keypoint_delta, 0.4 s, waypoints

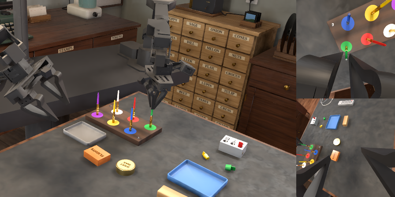R -163 396 747, 64 77 1, -17 15 -97, 66. L 66 499 1024, -1 100 -2, -29 2 96, 13. Camera 597, 4 42 90, 100 -10 0

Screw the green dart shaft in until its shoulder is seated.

R500500500500500500500500500 L500500500484499480517501519
